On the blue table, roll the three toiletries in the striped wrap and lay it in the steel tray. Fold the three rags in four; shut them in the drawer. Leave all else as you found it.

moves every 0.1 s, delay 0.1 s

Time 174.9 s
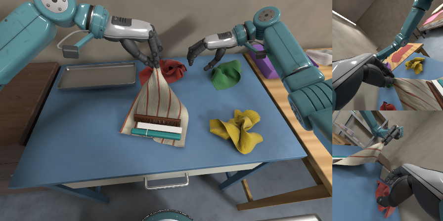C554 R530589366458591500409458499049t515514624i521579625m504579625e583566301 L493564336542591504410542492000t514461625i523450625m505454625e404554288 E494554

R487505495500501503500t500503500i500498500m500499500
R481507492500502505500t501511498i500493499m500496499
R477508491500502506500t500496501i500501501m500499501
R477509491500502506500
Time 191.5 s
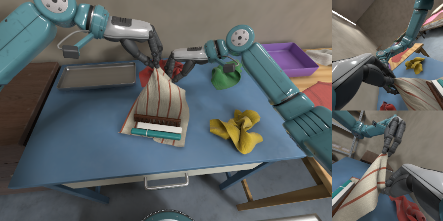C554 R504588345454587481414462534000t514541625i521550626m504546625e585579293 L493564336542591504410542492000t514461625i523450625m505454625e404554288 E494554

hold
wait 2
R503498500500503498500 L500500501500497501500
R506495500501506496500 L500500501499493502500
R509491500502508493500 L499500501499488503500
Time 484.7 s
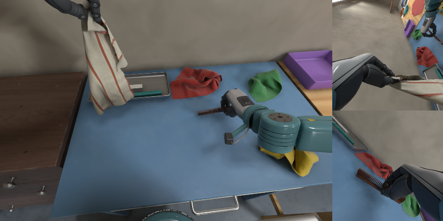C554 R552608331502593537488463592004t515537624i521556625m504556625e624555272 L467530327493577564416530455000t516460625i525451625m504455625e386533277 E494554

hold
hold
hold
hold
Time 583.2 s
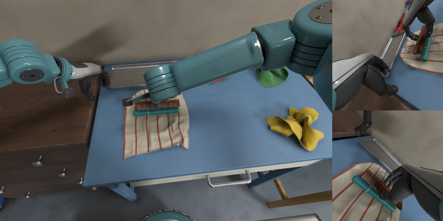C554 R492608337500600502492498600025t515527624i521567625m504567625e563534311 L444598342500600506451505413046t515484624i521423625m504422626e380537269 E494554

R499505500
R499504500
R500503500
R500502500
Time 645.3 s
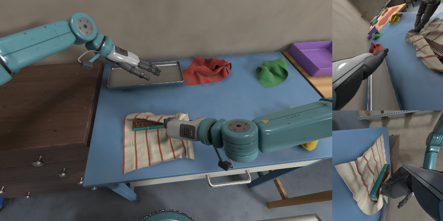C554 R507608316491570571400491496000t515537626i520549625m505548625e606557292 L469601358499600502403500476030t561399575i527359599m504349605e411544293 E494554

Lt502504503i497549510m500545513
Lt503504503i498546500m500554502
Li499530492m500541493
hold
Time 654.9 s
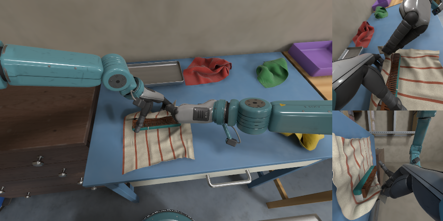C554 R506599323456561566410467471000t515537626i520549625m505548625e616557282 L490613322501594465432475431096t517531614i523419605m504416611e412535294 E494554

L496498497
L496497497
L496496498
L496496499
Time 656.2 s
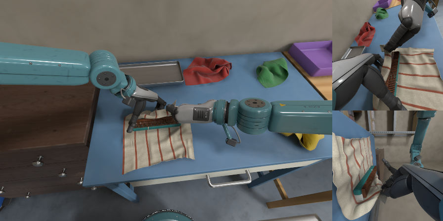C554 R506599323456561566410467471000t515537626i520549625m505548625e616557282 L486609320501594465432475431096t517531614i523419605m504416611e407533292 E494554

R500501498 L500498497
R501502496 L499497495499500500500
R501503495 L499496494
R501503494 L499495494
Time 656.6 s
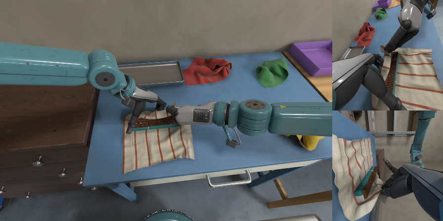C554 R506600322456561566410467471000t515537626i520549625m505548625e616557282 L486608319500593464432474432096t517531614i523419605m504416611e406533292 E494554

R501503494 L499495494500501501500
R501503495 L498495494
R502503495 L497495494
R501503495 L496494495
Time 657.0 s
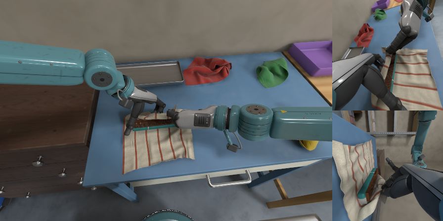C554 R507601320456561566410467471000t515537626i520549625m505548625e616559280 L485606316499593464431474432096t517531614i523419605m504416611e405531291 E494554

R501504495 L496494495
R501504495 L496495496
R501503496 L495495496
R501503496 L494496496
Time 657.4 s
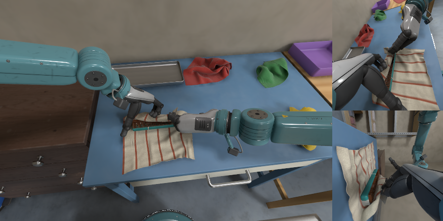C554 R507603318456561566410467471000t515537626i520549625m505548625e617560279 L483604314499593464432474432096t517531614i523419605m504416611e403529289 E494554

R501502496 L494496497
R501502496 L493496497
R501503497 L494496497
R501503497 L494497498e497495497
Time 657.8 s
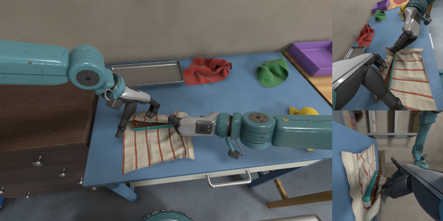C554 R508604316456561566410467471000t515537626i520549625m505548625e618561277 L480602313499593464431474432096t517531614i523419605m504416611e400528288 E494554

L496498499
L498499499
hold
hold
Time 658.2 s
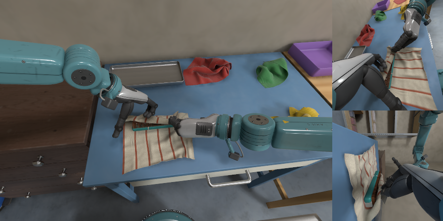C554 R508605315456561566410467471000t515537626i520549625m505548625e618562277 L479602312499593464431474432096t517531614i523419605m504416611e399527287 E494554

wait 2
L502499503
L504499507500500501500
L506498511500500502500
L508498513500500502500
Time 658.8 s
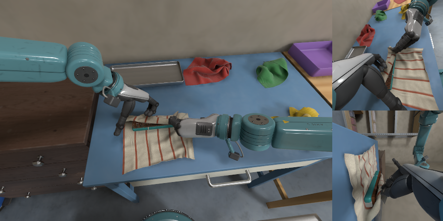C554 R508605315456561566410467471000t515537626i520549625m505548625e618562277 L480601314499593464432473432096t517531614i523419605m504416611e400527287 E494554

L509500514
L510503513500499501500
L511505511
L512507510
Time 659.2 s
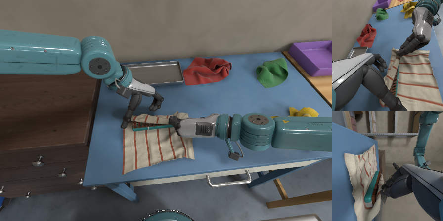C554 R508605315456561566410467471000t515537626i520549625m505548625e618562277 L484602320497593464433471432096t517531614i523419605m504416611e405528291 E494554

L511508508
L509508504
L506508500
L503508496
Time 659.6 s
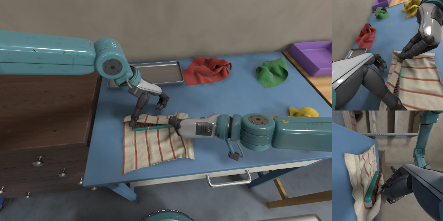C554 R508605315456561566410467471000t515537626i520549625m505548625e618562277 L488605322497593464433471432096t517531614i523419605m504416611e410530293 E494554

L502507495
L502507494
L501505493e501497500
L500502492
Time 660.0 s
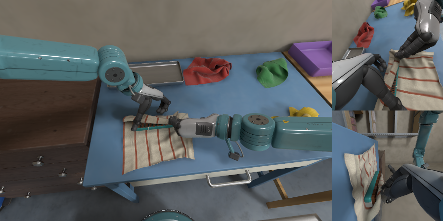C554 R508605315456561566410467471000t515537626i520549625m505548625e618562277 L489608320497593464433471432096t517531614i523419605m504416611e411532294 E494554

L500499492
L500500491
L499500491
L499500491
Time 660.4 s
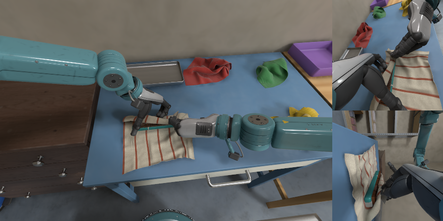C554 R508605316456561566410467471000t515537626i520549625m505548625e618562277 L489608316497593464433472432096t517531614i523419605m504416611e411530293 E494554

L499499492
L499499492
L498500492
L497500492
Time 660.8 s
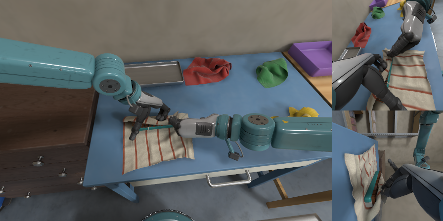C554 R508605316456561566410467471000t515537626i520549625m505548625e618562277 L489608313497593464433472432096t517531614i523419605m504416611e409530293 E494554

L497500493
L497500493
L496500495
L495500496
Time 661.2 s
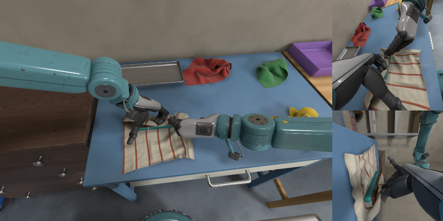C554 R508605316456561566410467471000t515537626i520549625m505548625e618562277 L487608310497593464433472432096t517531614i523419605m504416611e407529292 E494554

L494500497
L493500499
L492500499
L492500499
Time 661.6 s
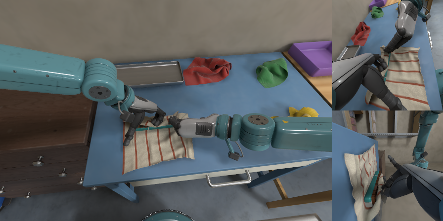C554 R508605316456561566410467471000t515537626i520549625m505548625e618562277 L485608309497593464433472432096t517531614i523419605m504416611e405529291 E494554

L492500500
L492500500
L494500499
L496500500
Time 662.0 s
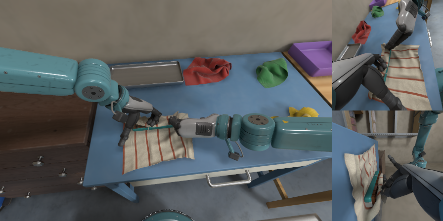C554 R508605316456561566410467471000t515537626i520549625m505548625e618562277 L481608309497593464433472432096t517531614i523419605m504416611e402529289 E494554

L498500500
L499500500
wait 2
L499500500
L497500500500501501500
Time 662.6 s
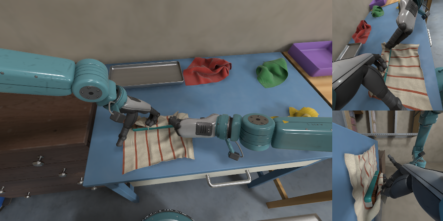C554 R508605316456561566410467471000t515537626i520549625m505548625e618562277 L480608309497593464433471432096t517531614i523419605m504416611e401529288 E494554

L495500500
L493500501500500501500e500495499
L493500501500500502500e499495499
L493499501
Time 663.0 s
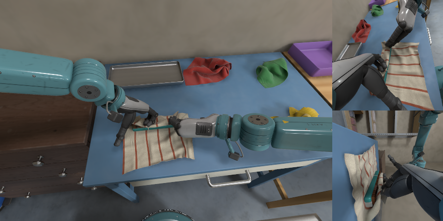C554 R508605316456561566410467471000t515537626i520549625m505548625e618562277 L478608309496593464433471432096t517531614i523419605m504416611e400528288 E494554

L493500500500500501500
L492500500500500501500
L493500500499499502500
L493499501
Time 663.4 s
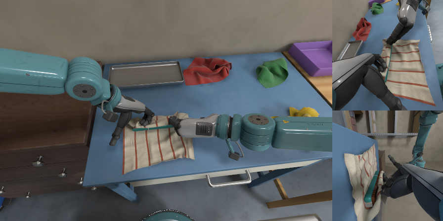C554 R508605315456561566410467471000t515537626i520549625m505548625e618562277 L475608309494593464433469432096t517531614i523419605m504416611e399528287 E494554

L493499501500498501500
L492500500500498501500
L493500500499498502500
L493500500499498502500
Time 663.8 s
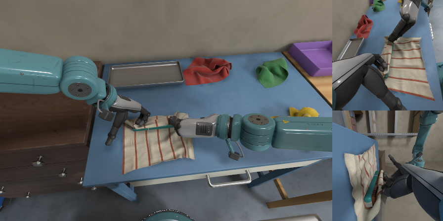C554 R508605315456561566410467471000t515537626i520549625m505548625e618562277 L472608309493593463436468431096t517531614i523419605m504416611e397527285 E494554

L494499499499497502500
L495499497499497502500
L496500496499496502500
L497500495499496502500
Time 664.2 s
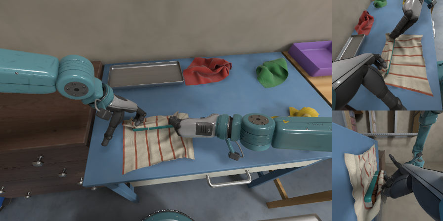C554 R508605315456561566410467471000t515537626i520549625m505548625e618562277 L470607308492592462439465429096t517531614i523419605m504416611e396526285 E494554

L498500495499497501500
L499500496499497501500
L499500497
hold
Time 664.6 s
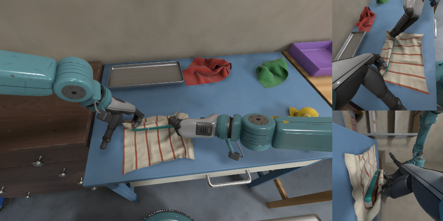C554 R508605315456561566410467471000t515537626i520549625m505548625e618562277 L468607306492591460444463426096t517531614i523419605m504416611e395526284 E494554

L500500500
hold
hold
L503500500500502500500
L506500500500503500500
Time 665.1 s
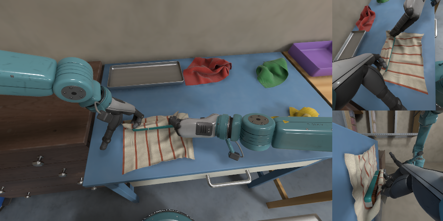C554 R508605315456561566410467471000t515537626i520549625m505548625e618562277 L469607306492591460444462426096t517531614i523419605m504416611e395526284 E494554

L510501501501504500500
L513501501501505500500e512498508
L515501501501505499500e513497508
L514500501501503499500e509500506
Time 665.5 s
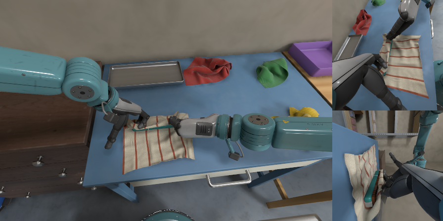C554 R508605315456561566410467471000t515537626i520549625m505548625e618562277 L473607306489592461439463430096t517531614i523419605m504416611e399525287 E494554

L513500501501502498500e507503505
L514501502501502498500e509503506
L514501503501502498500
L514500502501502498500
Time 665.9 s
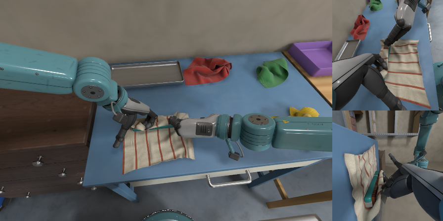C554 R508604315456561566410467471000t515537626i520549625m505548625e618562277 L479608307490592463436465431096t517531614i523419605m504416611e403526289 E494554

L513500502500501498500
L513501502500500498500
L511501502500500498500
L507501502501500498500
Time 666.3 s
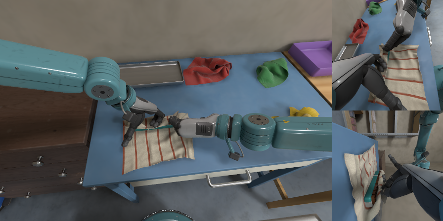C554 R508604315456561566410467471000t515537626i520549625m505548625e618562277 L485608308492593463434467432096t517531614i523419605m504416611e407527291 E494554

L504500501
L501500500
hold
hold
hold
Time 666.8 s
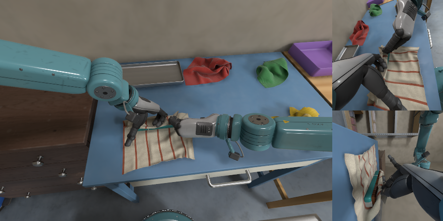C554 R508604315456561566410467471000t515537626i520549625m505548625e618562277 L486608308493593464434469432096t517531614i523419605m504416611e408528292 E494554

R501500499t502519494i499489496m500496498
R502500499t501509496i501499499m499504499
R503500499t501494499i501514502m499517501
R503500499t501486499i501522502m500522502
R502500499t501484499i500523500m500517500
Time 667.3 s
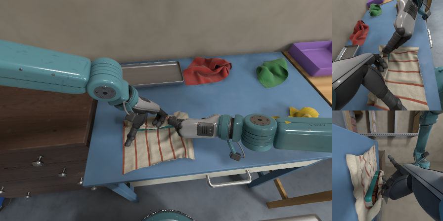C554 R509605315456561566410467471006t515535625i521553627m504558625e618562276 L486608308493593464434469432096t517531614i523419605m504416611e408528292 E494554

R502500499t500490500i500514499
R502500498i500505498m500503499
R503500498
R503500499
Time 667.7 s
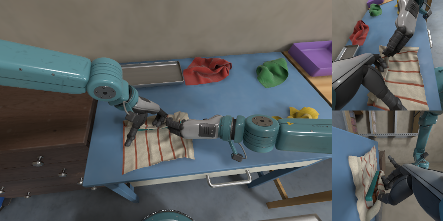C554 R510605314456561566410467471034t515522625i521571626m504571625e619561275 L486608308493593464434469432096t517531614i523419605m504416611e408528292 E494554

R502500499
hold
hold
hold
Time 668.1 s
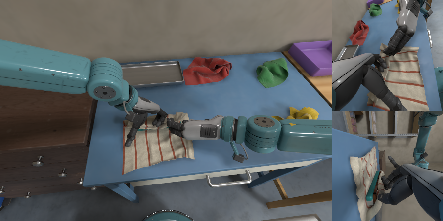C554 R510605314456561566410467471034t515522625i521571625m504571625e620561274 L486608308493593464434469432096t517531614i523419605m504416611e408528292 E494554

hold
hold
hold
hold
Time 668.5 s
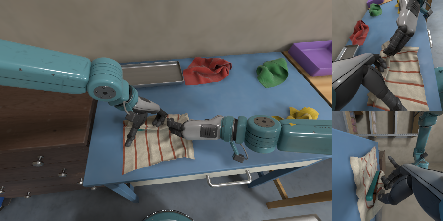C554 R510605314456561566410467471034t515522625i521571625m504571625e620561274 L486608308493593464434469432096t517531614i523419605m504416611e408528292 E494554

hold
Re500504496
Re501508493
Re501510492
Re500510492
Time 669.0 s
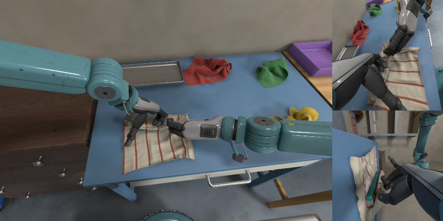C554 R510605314456561566410467471034t515522625i521571625m504571625e620563273 L486608308493593464434469432096t517531614i523419605m504416611e408528292 E494554

Re500510492
R501500500e500510492
Re499511491
Re499512490
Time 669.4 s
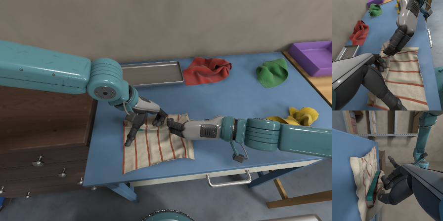C554 R510605314456562566410467471034t515522625i521571625m504571625e620567269 L486608308493593464434469432096t517531614i523419605m504416611e408528292 E494554

Re498512491
R501499499499500499500
R503498498
R506497497498501499500
